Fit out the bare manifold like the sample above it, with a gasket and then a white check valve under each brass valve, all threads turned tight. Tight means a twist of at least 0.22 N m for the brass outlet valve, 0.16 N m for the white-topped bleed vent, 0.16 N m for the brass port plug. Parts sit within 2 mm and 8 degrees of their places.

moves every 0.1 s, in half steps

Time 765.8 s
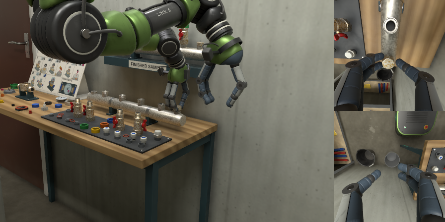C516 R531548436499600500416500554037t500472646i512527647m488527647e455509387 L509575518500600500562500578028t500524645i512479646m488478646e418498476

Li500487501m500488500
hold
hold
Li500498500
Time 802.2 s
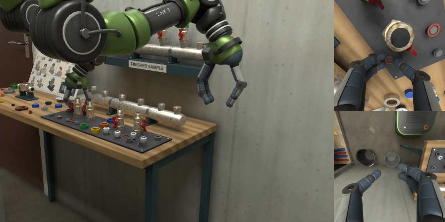C516 R531548436500600500416500554037t500472646i512527647m488527647e455509387 L409593559500600500405500470015t500517646i512485647m488484646e391503492

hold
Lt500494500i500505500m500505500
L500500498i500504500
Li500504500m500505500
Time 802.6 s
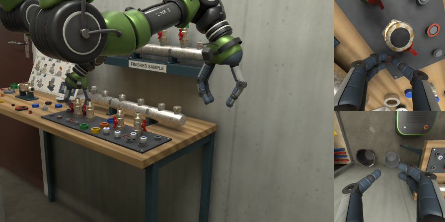C516 R531548436500600500416500554037t500472646i512527647m488527647e456509387 L409593559499600500405500470007t500512646i512488647m488488647e391503492

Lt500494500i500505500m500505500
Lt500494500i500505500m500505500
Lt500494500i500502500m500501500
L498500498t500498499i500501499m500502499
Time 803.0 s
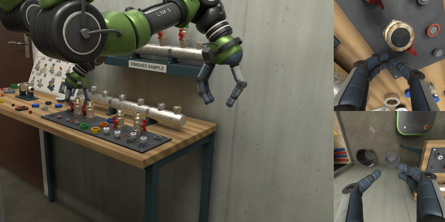C516 R531548436500600500416500554037t500472646i512527647m488527647e456509387 L409592559499600500405500470001t500508646i512490647m488489648e391503492

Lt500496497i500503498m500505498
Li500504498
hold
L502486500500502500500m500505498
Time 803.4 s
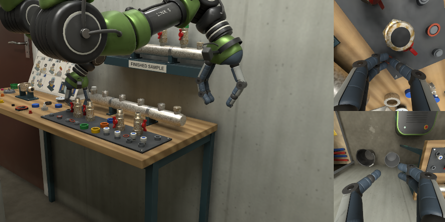C516 R531548437500600500416500554037t500472646i512527647m488527647e456509387 L409592559500600500405500470002t500509645i512490647m488490647e390503492

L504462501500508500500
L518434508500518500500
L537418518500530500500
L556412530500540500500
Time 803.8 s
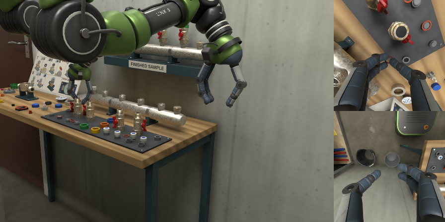C516 R531548437500600500416500554037t500472646i512527647m488527647e455509387 L413582561500600500402500482002t500509645i512490647m488490647e390504490

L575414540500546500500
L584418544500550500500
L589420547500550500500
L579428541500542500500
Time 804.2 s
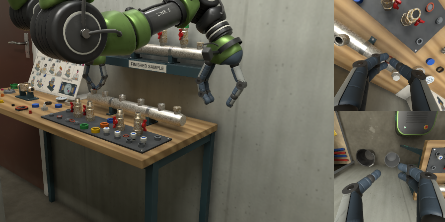C516 R531548437500600500416500554037t500472646i512527647m488527647e456509387 L427568569500600500401500511002t500509645i512490647m488490647e396501494

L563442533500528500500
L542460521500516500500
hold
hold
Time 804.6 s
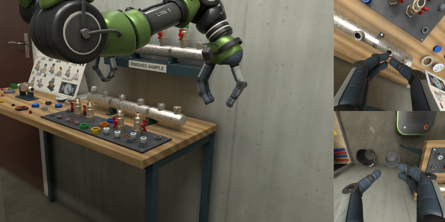C516 R531548437500600500416500554037t500472646i512527647m488527647e455509387 L434562573500600500402500521002t500509645i512490647m488490647e402498498

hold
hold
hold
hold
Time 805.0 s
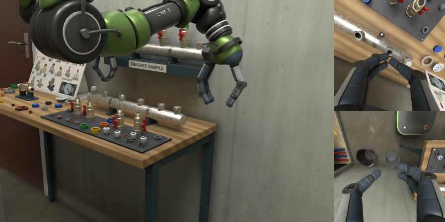C516 R531548437500600500416500554037t500472646i512527647m488527647e455509387 L434562573500600500402500521002t500509645i512490647m488490647e402498498

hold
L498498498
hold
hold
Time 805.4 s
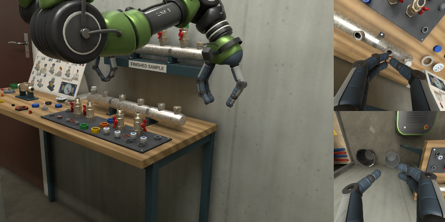C516 R531548437500600500416500554037t500472646i512527647m488527647e455509387 L434561573500600500402500521002t500509645i512490647m488490647e402498498

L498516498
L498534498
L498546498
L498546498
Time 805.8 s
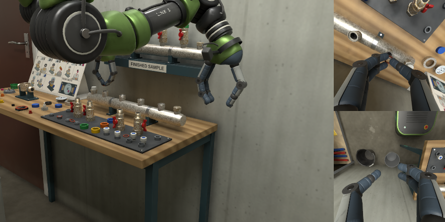C516 R531548437500600500416500554037t500472646i512527647m488527647e455509387 L434567573500600500402500521002t500509645i512490647m488490647e402498499

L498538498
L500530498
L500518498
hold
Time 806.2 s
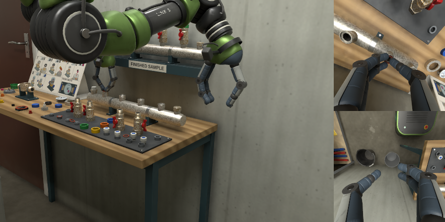C516 R531548437500600500416500554037t500472646i512527647m488527647e455509387 L434572573500600500402500520002t500509645i512490646m488490647e403497500

hold
hold
hold
L498500498t500496498i500502499m500503498
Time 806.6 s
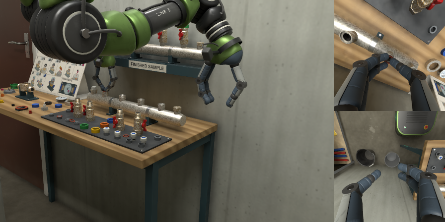C516 R531548436500600500416500554037t500472646i512527647m488527647e455509387 L434572573500600500402500521002t500509645i512491646m488490647e403497500

L498498498t500501499i500498499m500499499
Lt500507500i500494500m500495500
L499494496t500508500i500493500m500494500
L502478483t500507501
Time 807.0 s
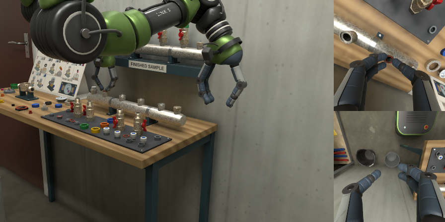C516 R531548437500600500416500554037t500472646i512527647m488527647e455509387 L434572573500600500402500521012t500515645i512485646m488486646e402497500

L506466464500504500500
L514472427500514500500
L519490395500526500500
L524506371500534500500
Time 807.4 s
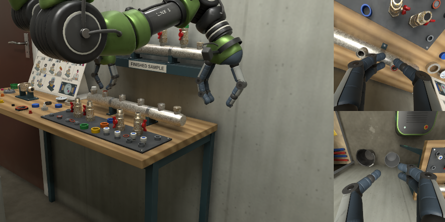C516 R531548437500600500416500554037t500472646i512527647m488527647e455509387 L437568560500600500405500530016t500517645i512483646m488484646e399502491

L525512365500536500500
L526512365500538498500
L525514365498538498500
L525514365498538498500
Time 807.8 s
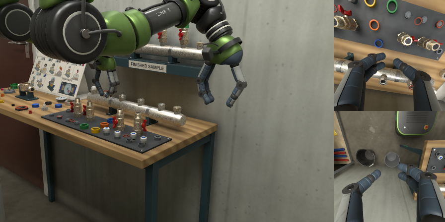C516 R531548436500600500416500554037t500472646i512527647m488527647e455509387 L441571537500600501414500550016t500517645i512483646m488484646e391507475

L525514365498538500500
L525514367500538500500
L525514367500538500500
L525514367498536498500
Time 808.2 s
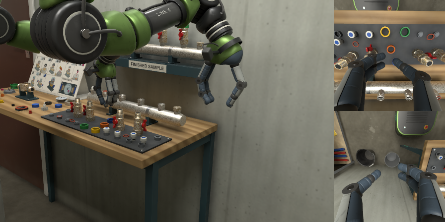C516 R531548436500600500416500554037t500472646i512527647m488527647e456509387 L446573514500600501427499569016t500517645i512483646m488484646e382509465

L524518373498532498500
L517530404498522498500
L511540440
L504532472
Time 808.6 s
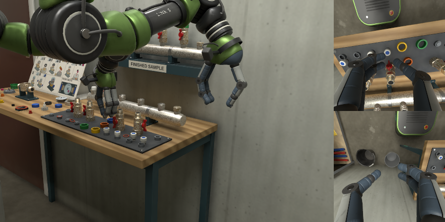C516 R531548436500600500416500554037t500472646i512527647m488527647e456509387 L449578498500600500436500577016t500517645i512483646m488484646e378509462

L502518489
hold
hold
hold
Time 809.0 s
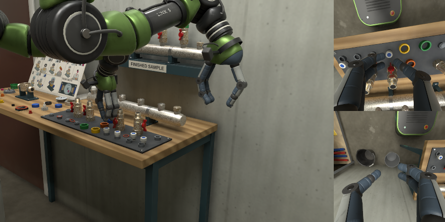C516 R531548437499600500416500554037t500472646i512527647m488527647e456509387 L449580498500600500436500577016t500517645i512483646m488484646e378509462

L498514498
L500532500
L500542500
L500540500
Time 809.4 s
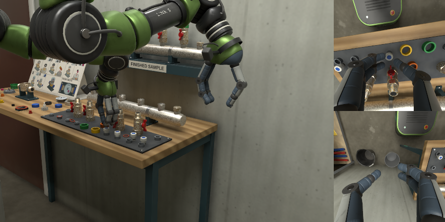C516 R531548436499600500416500554037t500472646i512527647m488527647e456509387 L449585498500600500436500577016t500517645i512483646m488484646e379509462

L498528498
hold
hold
hold
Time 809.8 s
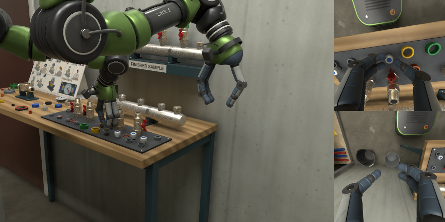C516 R531548436500600500416500554037t500472646i512527647m488527647e456509387 L449588498500600500436500577016t500517645i512483646m488484646e380509463

Lt500496500i500503500m500504500
Lt500495500i500504500
Lt500495500m500504500
Lt500495500i500504500m500505500
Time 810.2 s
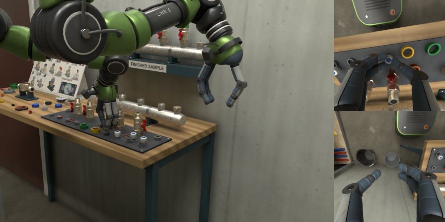C516 R531548436499600500416500554037t500472646i512527647m488527647e456509387 L449588498500600500436500577008t500513646i512487646m488487646e380509463

Lt500495500i500504500m500505500
Lt500501500i500504500m500505500
Li500504501m500500499
Lt500497499i500500499m500502499
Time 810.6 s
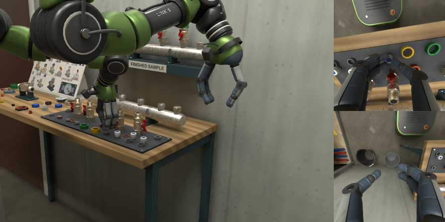C516 R531548436500600500416500554037t500472646i512527647m488527647e456509387 L449588498500600500436500577005t500513646i512490647m488490646e380509463

Lt500493498i500502499m500503499
Lt500491497i500503498m500505499
L500496498
L498474500m500505498
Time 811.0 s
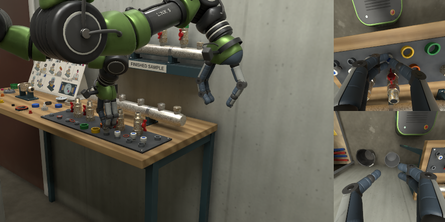C516 R531548436499600500416500554037t500472646i512527647m488527647e456509387 L449587497500600500436500577001t500509645i512490646m488491647e380509463

L497448503m500504498
L491424516
L485416534502500502500
L475422561
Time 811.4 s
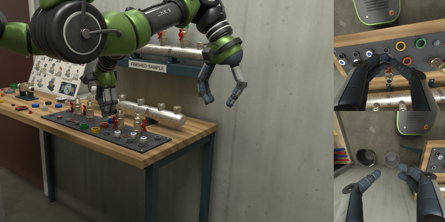C516 R531548436499600500416500554037t500472646i512527647m488527647e456509387 L448575501500600500436500577001t500509645i512490646m488491646e377509462

L468434585503500503500t500494497i500504498m500505498
L459452606t500493497i500505498m500506498
L455464617503500503500
L452472622t500493497
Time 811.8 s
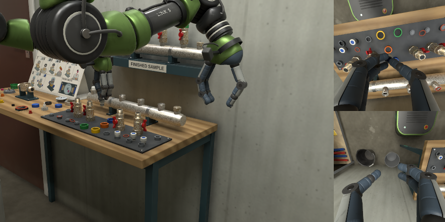C516 R531548437499600500416500554037t500472646i512527647m488527647e456509387 L441567519499600501436499577001t500508645i512490646m488491647e378509463

L452474624505500503500m500506497
L455476625
L458478629505500503500
L469480632
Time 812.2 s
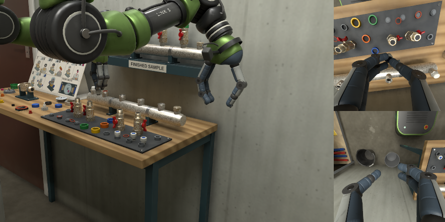C516 R531548436500600500416500554037t500472646i512527647m488527647e456509387 L434563541497600502436497577001t500508645i512490646m488491646e382509467

L481484634505500503500
L493488633
L505492628
L510494608504500501500
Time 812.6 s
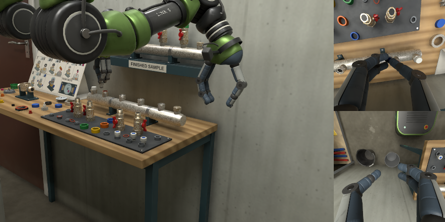C516 R531548437500600500416500554037t500472646i512527647m488527647e456509387 L433561564496600503436495577001t500508645i512490646m488491646e391506480

L512496581
L508496545
L503496520
hold
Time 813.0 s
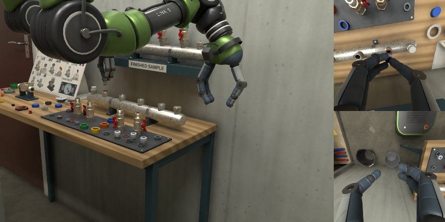C516 R531548437500600500416500554037t500472646i512527647m488527647e455509387 L434561572496600504436494577001t500508645i512490646m488491646e395504487

hold
Lt500495498i500504498m500504498
hold
L500508498
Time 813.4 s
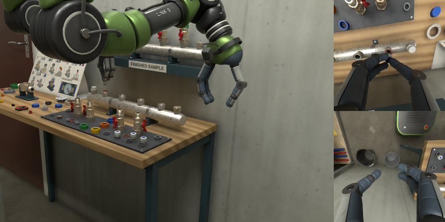C516 R531548437500600500416500554037t500472646i512527647m488527647e455509387 L434561572496600505436494577001t500508645i512490646m488491646e395504487

L498524500
L498534500
L498536500
L500534498
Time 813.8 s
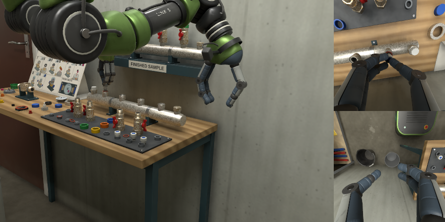C516 R531548437500600500416500554037t500472646i512527647m488527647e455509387 L434566573496600505436494577001t500508645i512490646m488491646e396503488

L500530498
L500522498
Lt500494498
Lt500493497i500505498m500505498
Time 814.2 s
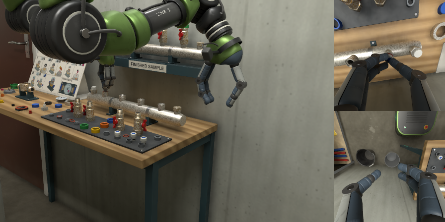C516 R531548436500600500416500554037t500472646i512527647m488527647e455509387 L434569573496600505436494577001t500509645i512490646m488491646e396503488

Lm500506498
hold
hold
L499502496t500494497m500505498
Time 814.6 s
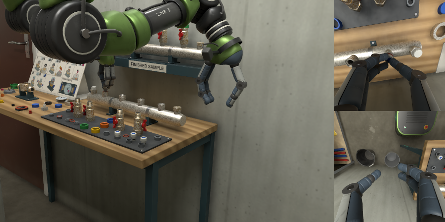C516 R531548436500600500416500554037t500472646i512527647m488527647e456509387 L434569573496600505436494577001t500509645i512490646m488491646e396503488

L497498497t500499499i500501499m500501499
L498494498495500495500t500504500i500498500m500496500
L496488499490500492500t500506501i500496501m500495501
L496488501490500492500t500506501m500494501
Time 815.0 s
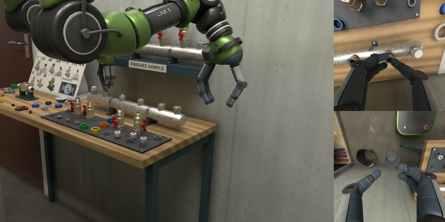C516 R531548437500600500416500554037t500472646i512527647m488527647e456509387 L434569573499600501436498577007t500513645i512488646m488488646e395503489

Lm500497501
hold
L500498498
hold
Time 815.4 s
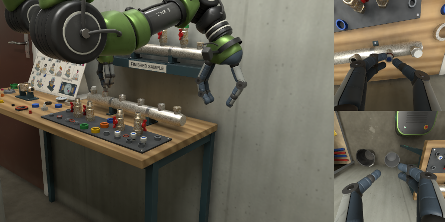C516 R531548437500600500416500554037t500472646i512527647m488527647e455509387 L434568573500600500436500577012t500515645i512486647m488486647e395503489

hold
Lt500495500i500505500m500506500
hold
Lt500495500i500505500m500506500
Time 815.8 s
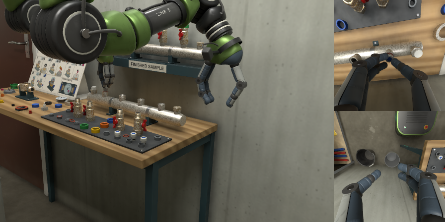C516 R531548437500600500416500554037t500472646i512527647m488527647e455509387 L434568573500600500436500577004t500511645i512490647m488490647e395503489

Lt500495500i500505500m500506500
Lt500495500i500505500m500505500
Lt500499500i500501500m500502500
L500504498t500494498i500505498m500506498
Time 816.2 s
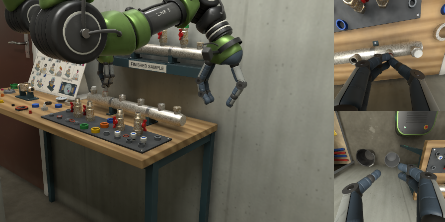C516 R531548437500600500416500554037t500472646i512527647m488527647e455509387 L434568573500600500436500577000t500507645i512494647m488495647e395503489

L500510498t500487494i500510496m500511495
L500518498t500481490i500515493m500516492
L498522498t500484491m500513493
L498528498t500483490i500513493m500514492
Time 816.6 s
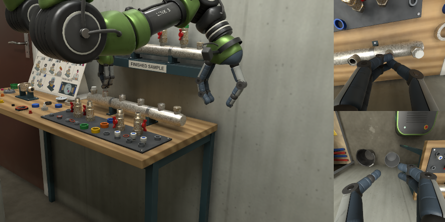C516 R531548436500600500416500554037t500472646i512527647m488527647e455509387 L434570573500600500436500577000t500503643i512499644m488499645e396503490

L497532497i500512494m500513493
L499532496
Lt500485492
Lm500512494
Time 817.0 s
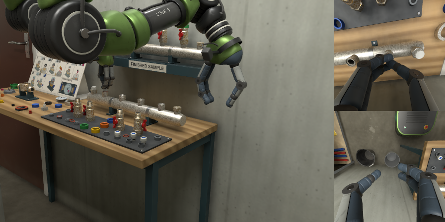C516 R531548436500600500416500554037t500472646i512527647m488527647e456509387 L434571573500600501436499577000t500502642i512499644m488500644e396502490

hold
hold
L497518497t500488494i500509496m500509496
L497508495t500501499i500497500m500497500
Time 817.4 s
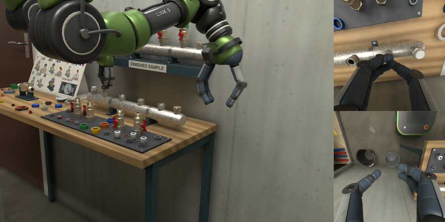C516 R531548436500600500416500554037t500472646i512527647m488527647e456509387 L434571573500600501436499577000t500502642i512499644m488500644e396503490

L497500497t500516502i500484502m500484502
L498490492t500520503i500480503m500479502
L507476478
L519466457i500485503m500488502
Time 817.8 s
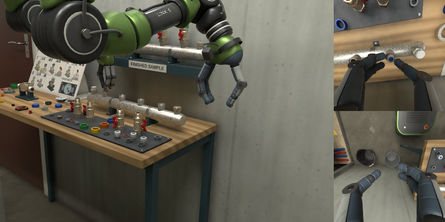C516 R531548437500600500416500554037t500472646i512527647m488527647e456509387 L435569572500600500436500577022t500521645i512481647m488481646e395503489

L539472428i500495500
L553486402500498500500
L564498385500496500500
L567504380
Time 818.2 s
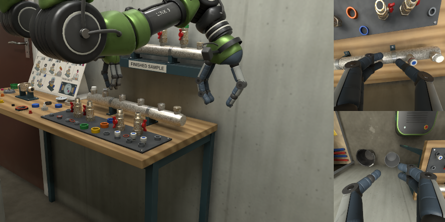C516 R531548436500600500416500554037t500472646i512527647m488527647e455509387 L444566555500600500435500576027t500522646i512478646m488478647e395505482

L567504380500496500500
L567506380
L567504380500496498500
L566506378498496498500
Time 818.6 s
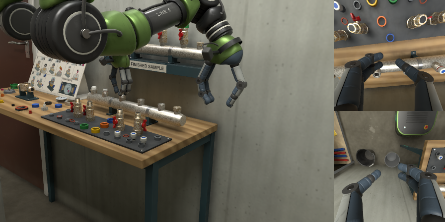C516 R531548437500600500416500554037t500472646i512527647m488527647e456509387 L455567537500600501434499575027t500522646i512478646m488478647e395506475

L566504378498496498500
L567504380498496500500
L567504380
L564504385498496500500
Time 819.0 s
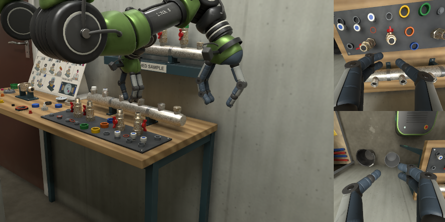C516 R531548436500600500416500554037t500472646i512527647m488527647e456509387 L468568514500600501432499573027t500522646i512478646m488478647e399506471

L553504402
L541502427
L523502456
hold
